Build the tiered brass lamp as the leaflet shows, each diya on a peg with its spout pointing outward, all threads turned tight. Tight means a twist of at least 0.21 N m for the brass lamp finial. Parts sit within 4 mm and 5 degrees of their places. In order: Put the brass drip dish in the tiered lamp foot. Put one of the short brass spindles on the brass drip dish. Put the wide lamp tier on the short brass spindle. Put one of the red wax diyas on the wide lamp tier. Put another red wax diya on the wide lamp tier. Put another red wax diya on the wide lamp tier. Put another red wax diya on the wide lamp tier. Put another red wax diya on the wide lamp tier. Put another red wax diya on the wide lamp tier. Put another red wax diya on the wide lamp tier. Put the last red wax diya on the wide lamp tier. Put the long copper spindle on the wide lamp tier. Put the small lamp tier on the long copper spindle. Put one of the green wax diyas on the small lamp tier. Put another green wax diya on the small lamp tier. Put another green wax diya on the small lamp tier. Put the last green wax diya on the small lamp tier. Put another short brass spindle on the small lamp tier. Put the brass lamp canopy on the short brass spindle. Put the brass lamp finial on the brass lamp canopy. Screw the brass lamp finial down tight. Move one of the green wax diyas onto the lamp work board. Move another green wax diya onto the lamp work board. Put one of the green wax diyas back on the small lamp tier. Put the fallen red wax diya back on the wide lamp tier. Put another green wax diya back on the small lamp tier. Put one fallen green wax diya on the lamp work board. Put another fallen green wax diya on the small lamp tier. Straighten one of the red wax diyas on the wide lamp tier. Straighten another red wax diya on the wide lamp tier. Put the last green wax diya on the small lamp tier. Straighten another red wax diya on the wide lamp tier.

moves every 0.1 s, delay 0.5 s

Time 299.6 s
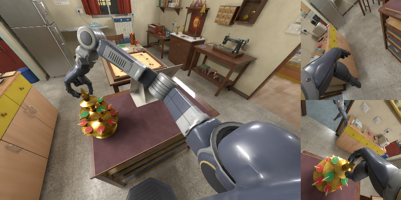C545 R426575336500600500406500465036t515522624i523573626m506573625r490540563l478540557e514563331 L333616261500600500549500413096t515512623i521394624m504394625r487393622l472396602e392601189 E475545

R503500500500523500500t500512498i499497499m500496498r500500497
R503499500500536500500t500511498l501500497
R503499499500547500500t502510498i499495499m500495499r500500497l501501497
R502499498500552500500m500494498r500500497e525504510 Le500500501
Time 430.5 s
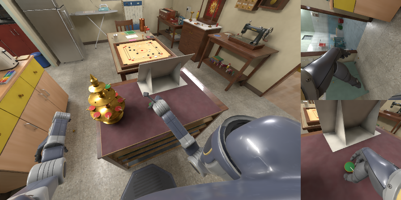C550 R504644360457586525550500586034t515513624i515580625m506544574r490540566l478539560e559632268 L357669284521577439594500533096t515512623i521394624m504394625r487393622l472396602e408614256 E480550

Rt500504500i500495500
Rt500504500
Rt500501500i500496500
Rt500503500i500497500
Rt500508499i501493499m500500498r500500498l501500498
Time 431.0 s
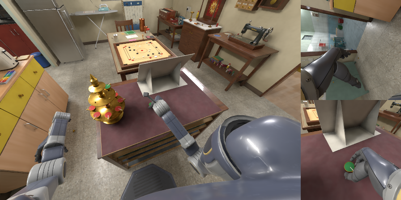C550 R504644360457587525550500586026t515519624i515576625m506544574r490540566l478539560e559632268 L357669284521577439594500533096t515512623i521394624m504394625r487393622l472396602e408614256 E480550

Rt501513497i502489497m500500497r500500497
Rt501513497i502488497m500500497l501501497
Rt501514497i501486497m500500497r500500497
Rm500500497r500500497l501500497
Rm500500497l500500498
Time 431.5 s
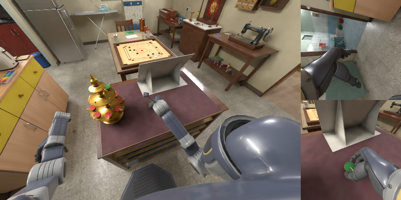C550 R504644360457586525550500586022t515520625i515572625m506544574r490540566l478539560e559632268 L357669284521577439594500533096t515512623i521394624m504394625r487393622l472396602e408614256 E480550

Rm500500497r500500497l500500498
R500499499m500500497l500500498
R500493499
R500485499m500500497r500501497l500501498
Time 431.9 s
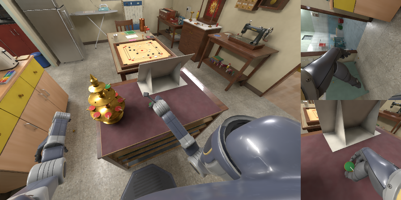C550 R504644360457587525550500586020t515522624i515571625m506544570r490540563l479540557e559632268 L357669284521577439594500533096t515512623i521394624m504394625r487393622l472396602e408614256 E480550

R497475496500498500500
R492466493500496500500e511490531
R485460489500493500500m500501498r500501499l500501499e510487539
R478458485500490500500e505484543
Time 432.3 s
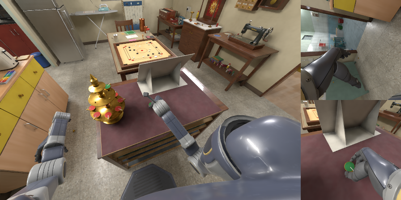C550 R503644360457587525550500586020t515522624i515571625m507544566r490540560l479540554e559632268 L357669284521577439594500533096t515512623i521394624m504394625r487393622l472396602e408614256 E480550

R472460481500487500500e500483542
R469462479500486500500r499501499l500501499e494482541
R468464478500485500500e489480540
R468465478500485500500e485478538
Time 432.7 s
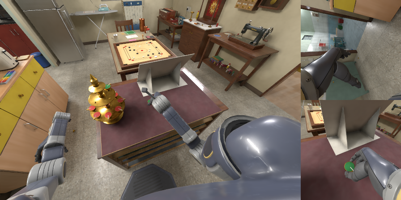C550 R499630357455587523545500589021t515522624i515571625m507544564r490541557l478541552e563628281 L357669284521577439594500533096t515512623i521394624m504394625r487393622l472396602e408614256 E480550

R468465479500485501500e481477536
R468465479500485501500e477475534
R468465478500485500500e474473531
R468466479500486500500e472472527
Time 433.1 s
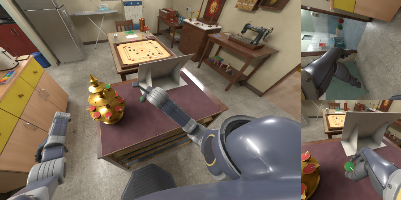C550 R488615350452587515529499596021t515522624i515571625m507545563r490542556l478542551e562623295 L357669284521577439594500533096t515512623i521394624m504394625r487393622l472396602e408614256 E480550

R466471484500487501500e471475521
R465479490500489501500e473479515
R467489497500493500500
R470497504500497500500
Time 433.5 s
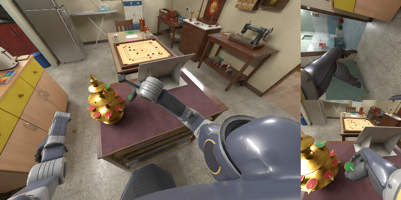C550 R472598339450587503504499600021t515522624i515571625m507545563r490542556l478542551e551609314 L357669284521577439594500533096t515512623i521394624m504394625r487393622l472396602e408614256 E480550

R475503507500498501500
R482505507
R491503504
hold
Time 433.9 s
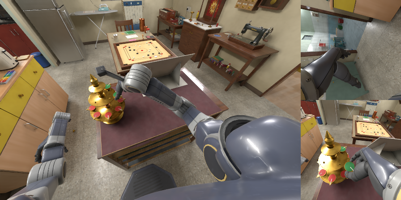C550 R458589334450587495489500599021t515522624i515571625m507545563r490542556l478542551e542601321 L357669284521577439594500533096t515512623i521394624m504394625r487393622l472396602e408614256 E480550

hold
hold
hold
hold
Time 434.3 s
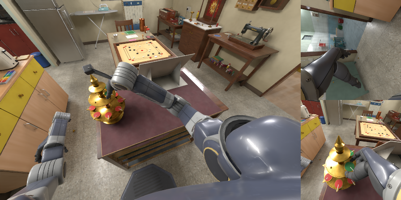C550 R448590337451587493487500599021t515522624i515571625m507545563r490542556l478542551e536599322 L357669284521577439594500533096t515512623i521394624m504394625r487393622l472396602e408614256 E480550

R500504499
R499509498
R500510499
R501509499t500510498i502490498r500501500
R501505499t500503500i501497500
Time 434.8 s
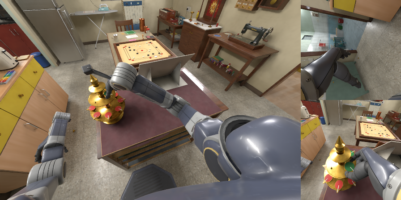C550 R448590337450586494487500599021t515522624i515571625m507545563r490542556l478542551e535599321 L357669284521577439594500533096t515512623i521394624m504394625r487393622l472396602e408614256 E480550

Rt500499500i500501500r500499500
Rt500498500i499502500r500499500
Rt500497500i499503500
Rt500496500i500504500
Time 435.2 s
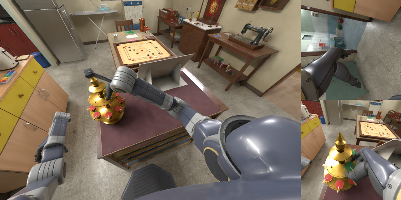C550 R447595337450586494487500599021t515522624i515571625m507545563r490542556l478542551e536601320 L357669284521577439594500533096t515512623i521394624m504394625r487393622l472396602e408614256 E480550

Rt500494500i500506500m500499505r500500503l501498503
Rt500496500m500499506r500499503l501497505
Rm500500506r500499507l501497505
Ri501501500m500500506l500499505
Rm500500506
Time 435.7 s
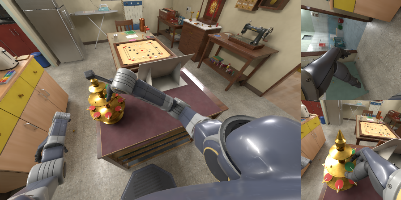C550 R447595337450586494487500599025t515520625i514573625m507545563r490542556l478542551e536602320 L357669284521577439594500533096t515512623i521394624m504394625r487393622l472396602e408614256 E480550

Rr500499503l500500503
Rr500500502
Rr500500502
Rl501500501
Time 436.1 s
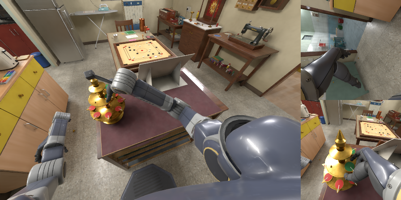C550 R447595337450586494487500599032t515515625i514579625m507544568r490541560l478539555e536602320 L357669284521577439594500533096t515512623i521394624m504394625r487393622l472396602e408614256 E480550

Rr500500501
Li499500500m500507500r500502500
Li497500500m500533494r500520501l501508504
Li495500500m501556473r501552487l503537506
Li495500500m502552456r502563458l507561486
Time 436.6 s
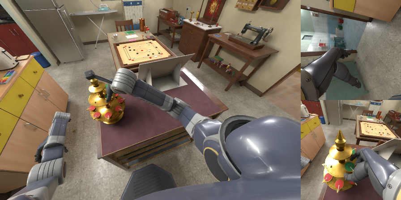C550 R447595337450586494487500599032t515514625i515579625m507544574r490540566l479539560e536602320 L357669284521577439594500533096t515512623i521394624m504394625r487393622l472396602e408614256 E480550

Lm502530459r502544447l507556457
Lr502517459l505529452
Lm500502492r501502485l501505470
Lm500501495r500500498l500499492
Lm500500496r500500498l500500498
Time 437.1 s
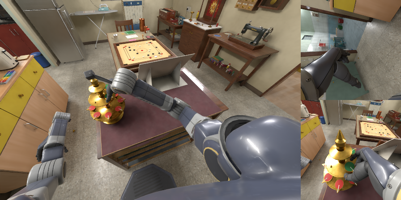C550 R447595337450586494487500599032t515514625i515579625m507544574r490540566l479539560e536602320 L357669284521577439594500533076t515512623i517395624m505447601r488443609l474432608e408614256 E480550

hold
R502498499 L501498498t500496501i500509502r500500496l500499498
R505489498 L501492493502503501500t500488502i500517502
R510480496e500488508 L501486486504507501500t500489501i500516501
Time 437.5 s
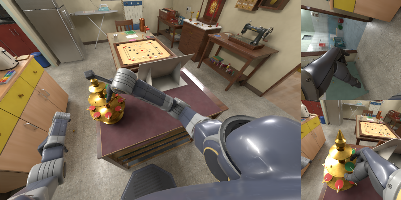C550 R447595337450586494487500599032t515514625i515579625m507544574r490540566l479539560e536602320 L357669284521577439594500533072t515512623i515395624m506456578r490460570l479462561e408614256 E480550

R522478492500500499500 L502479479507510502500t500487500i500512500
R535482491500498498500t500504500i500497500 L503474475508511502500t500490500i500511500
R544492497501495497500 L504472472508512502500t500488500i500512500
R549503504501493495500t500502500 L503471472508514501500t500487500i500510500
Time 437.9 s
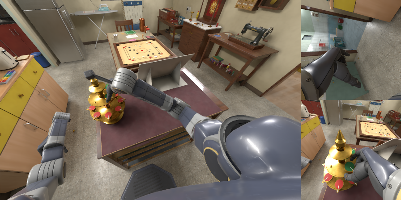C550 R447594337450587494487500599032t515514625i515579625m507544574r490540566l479539560e536602320 L357668284521577439595500533068t515510624i515399625m506456574r490460567l479461560e408614255 E480550

R550509508501492493500t500503500i500497500e541511492 L502470472509514501500t500489500i500505500
R549511510501491493500t500508499i500492499m500500498r500500498l500500498e541511489 L502470472509513501500t500498500i500504500
R548512510502491494500t500502500i500498500m499500500r501500500l500500499e539513484 L502471471509513500500t500488498i501516497m500500498r500499498l500500498
R548512509502491494500t500499500i500501500m500500501r500500501l501500500e536513481 L501473472509513500500t500498500i499500500m500501500r500499500l500501500
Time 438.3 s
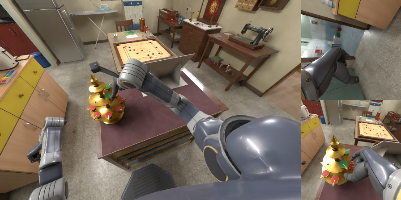C550 R458586334452587493485500599030t515516625i515578625m507544574r490540566l479539560e539598323 L357659275510583446598500518043t515495625i515417626m506456574r490460566l479461559e413623240 E480550

R548512509502491493500r500500501l500500501e533511480 L501477477507511500500t501489498i501508498m500500499r500500499l500500499
R548512509502492493500e530510478 L501483484504508500500t500503501i499491501m500500501r500500501l500500501
R548512510503492493500e527510477 L500491491502504500500
R548512510503491493500e525509477 Li499493501
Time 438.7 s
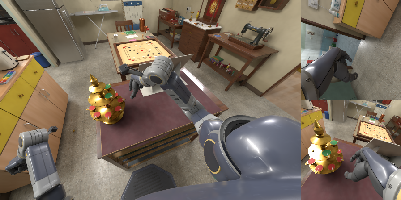C550 R482591339462592489471499596021t515522624i515572625m506544573r490540565l479539559e559605317 L357645262498591458600500495027t515484624i515428625m506456574r490460566l479461559e426631224 E480550

R548512510503491494500e522508477
R548511509503491494500e520507477
R548511509504491494500e517505479
R548512508504491494500e515504480
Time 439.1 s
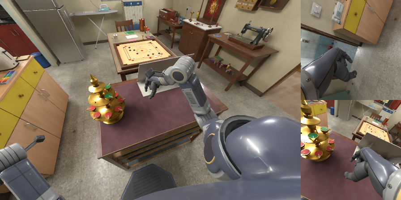C550 R501596342471595488461500592026t515519624i515575625m506544575r490540566l479539560e570609310 L357639255493594466599501483020t516478624i516429625m506457573r490460565l478461559e431632222 E480550

R547512508504491494500e514503481
R545511508504492494500
R538509507503493495500
R528507505502495496500
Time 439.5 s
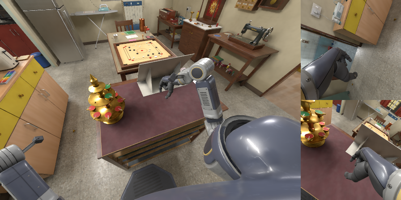C550 R522602347481598489449499586026t515519624i515575625m507544575r490540566l478539560e580613299 L356638255493594466598501483026t515482625i515425625m506457574r490460566l478461559e432632221 E480550

R515503502
R505500500501499499500
hold
hold
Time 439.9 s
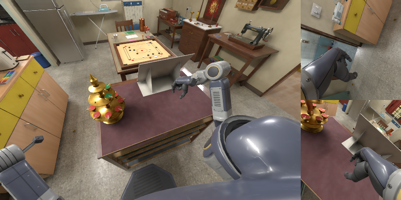C550 R542607351490599493438499579026t515519624i515575625m507544575r490540566l478539560e585614290 L356638255493594466598501483026t515482625i515425625m506457574r490460566l478461559e431632221 E480550

hold
hold
L500500499
R499499499 L499501499
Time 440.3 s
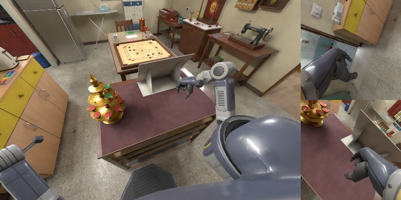C550 R548608352493600495435500576026t515519624i515575625m507544575r490540566l478539560e587614288 L356638255493594466598501483026t515482625i515425625m506457574r490460566l478461559e431632221 E480550

L499501499500500499500
L500500499
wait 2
B499501500
B497506502
B494514504
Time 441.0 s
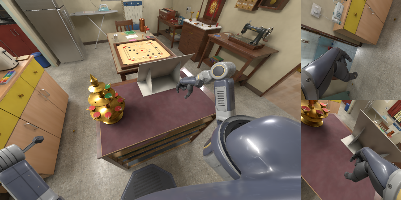C550 R548608352493600495435500576026t515519624i515575625m507544575r490540566l478539560e587614288 L356639255494594466598500483026t515482625i515425625m506457574r490460566l478461559e431632221 E480550

R498499497 B491522507
L497501497501500500500 B488528509
B485535511
B482541512
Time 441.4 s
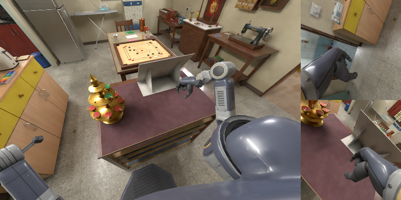C550 R548608352493600494435500576026t515519624i515575625m507544575r490540566l478539560e586614288 L356638255494594466598500483026t515482625i515425625m506457574r490460566l478461559e430632221 E480550

B479547514
B477551515
L499501498 B475556517
B473559518
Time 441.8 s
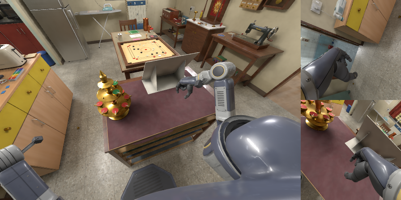C550 R547608351493600495435500576026t515519624i515575625m507544575r490540566l478539560e587614288 L356638255494594466598501483026t515482625i515425625m506457574r490460566l478461559e431632221 E480550

B472562519
B472563519
B471564520
B471564520
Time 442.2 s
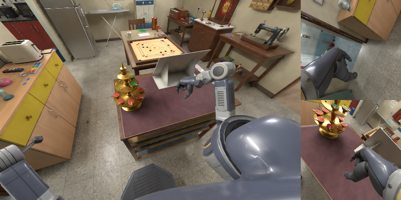C550 R548608352493600495435500576026t515519624i515575625m507544575r490540566l478539560e589614290 L356638255494594466598501483026t515482625i515425625m506457574r490460566l478461559e433632224 E480550

B472564520
B473562519
B473559518
B475555517
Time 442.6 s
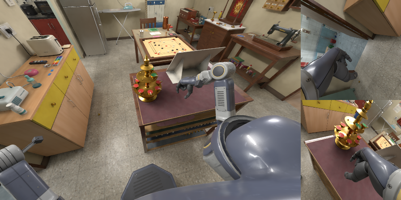C550 R548608352493600495435500576026t515519624i515575625m507544575r490540566l478539560e587614288 L356639255494594466598500483026t515482625i515425625m506457574r490460566l478461559e432632221 E480550

B477551515
B479546514
B482541512
B485535511
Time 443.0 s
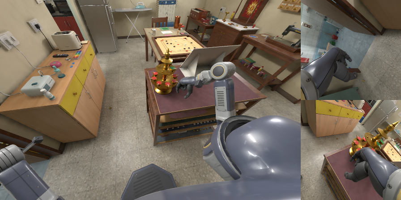C550 R548608352493600495435500576026t515519624i515575625m507544575r490540566l478539560e591614290 L356639255494594467598500483026t515482625i515425625m506457574r490460566l478461559e434632224 E480550

B488528509
B491521506
B494513504
B497506502
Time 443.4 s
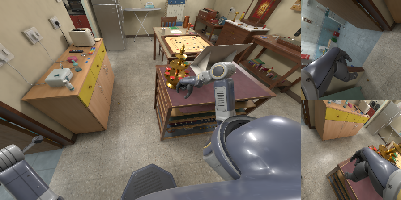C550 R548608352494600495435500576026t515519624i515575625m507544575r490540566l478539560e590614290 L356639255494594467598500483026t515482625i515425625m506457574r490460566l478461559e434632224 E480550

B503500504
R502500500 B510497510
B519495520
B528494529
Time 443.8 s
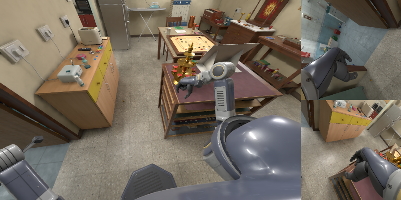C550 R548608352494600495435500576026t515519624i515575625m507544575r490540566l478539560e588614290 L357639255494594467598500483026t515482625i515425625m506457574r490460566l478461559e433632223 E480550

B536492537
B542491544
B548490551
B553489556
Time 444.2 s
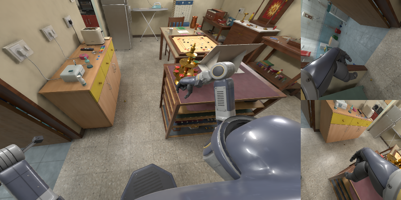C550 R547608352493600495436499576026t515519624i515575625m507544575r490540566l478539560e587614288 L356638256494594467598501483026t515482625i515425625m506457574r490460566l478461559e431632222 E480550

B557488561
B560488564
B562488565
B562488565
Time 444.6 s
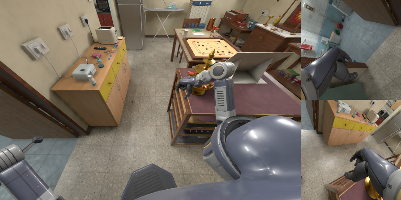C550 R547608352493600495435500576026t515519624i515575625m507544575r490540566l478539560e588614285 L356639255494594467598501483026t515482625i515425625m506457574r490460566l478461559e431632220 E480550

B561488564
B559488562
B555489559
B551490554
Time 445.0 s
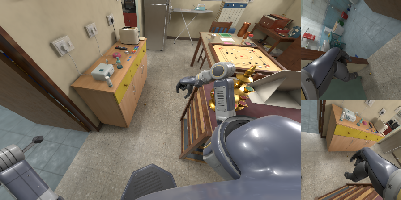C550 R547608352493600495435500576026t515519624i515575625m507544575r490540566l478539560e588614283 L356638255494594466598501483026t515482625i515425625m506457574r490460566l478461559e431632220 E480550

B546491548
B539491542
B531493534
B524494525
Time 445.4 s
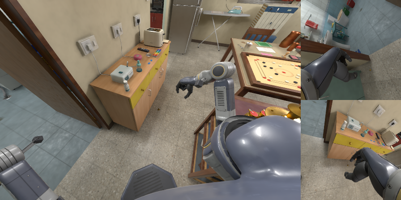C550 R548608352493600494435500576026t515519624i515575625m507544575r490540566l478539560e589614283 L356638255494594466598500483026t515482625i515425625m506457574r490460566l478461559e431632219 E480550

B516496516
B507498508
B503497502
B505490501
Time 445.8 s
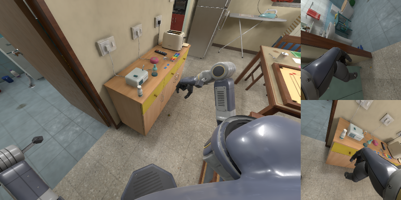C550 R548608351493600494435500576026t515519624i515575625m507544575r490540566l478539560e587614287 L356639254494594466598500483026t515482625i515425625m506457574r490460566l478461559e432632220 E480550

B510481502
B515473504
B520466505
B524460506
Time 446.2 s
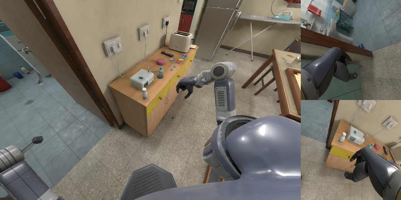C550 R548608351493600494435500576026t515519624i515575625m507544575r490540566l478539560e587614287 L356639254494594466598500483026t515482625i515425625m506457574r490460566l478461559e432632220 E480550

B527454506
B530449507
B532445508
B534443508
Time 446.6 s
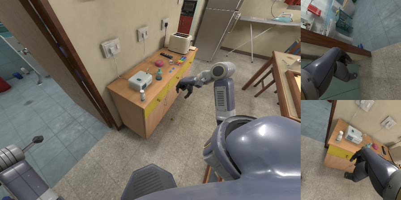C550 R548608352494600495435500576026t515519624i515575625m507544575r490540566l478539560e586614287 L357639256494594467598500483026t515482625i515425625m506457574r490460566l478461559e430632221 E480550

B535441508
B535441508
B534441508
B533443508
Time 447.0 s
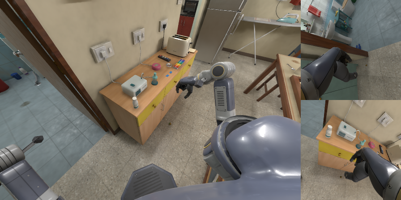C550 R548608352493600495435500576026t515519624i515575625m507544575r490540566l478539560e587614289 L356639255494594467598500483026t515482625i515425625m506457574r490460566l478461559e431632222 E480550

B531447508
B529451507
B526456506
B522462505
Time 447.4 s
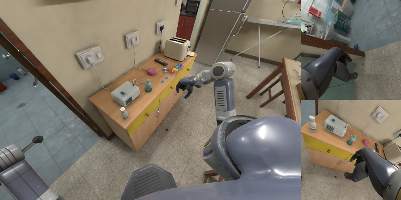C550 R548608352493600495435500576026t515519624i515575625m507544575r490540566l478539560e587614288 L356639255494594466598500483026t515482625i515425625m506457574r490460566l478461559e431632221 E480550

B518469504
B514476503
B509484502
B504493501
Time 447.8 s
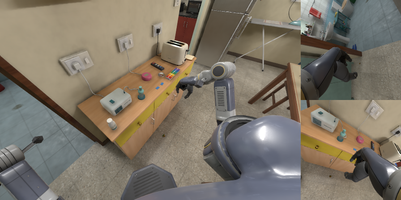C550 R548608352493600494435500576026t515519624i515575625m507544575r490540566l478539560e585614286 L356638255493594466598501483026t515482625i515425625m506457574r490460566l478461559e429632219 E480550

hold
hold
hold
hold
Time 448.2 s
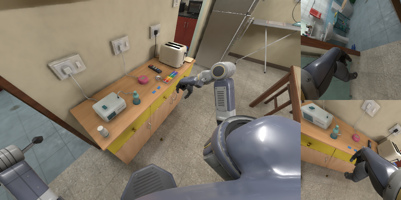C550 R547608351493600494435500576026t515519624i515575625m507544575r490540566l478539560e586614287 L356638255493594466598501483026t515482625i515425625m506457574r490460566l478461559e430632220 E480550

hold
hold
hold
hold
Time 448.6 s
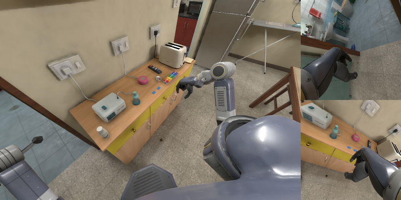C550 R548608352493600495435500576026t515519624i515575625m507544575r490540566l478539560e587614289 L356639255494594467598500483026t515482625i515425625m506457574r490460566l478461559e432632222 E480550

R500500499
R500502499 L500503499
R500507499e500507501 L500507499e499507500
R500511499e501512501 L500511499e498513500
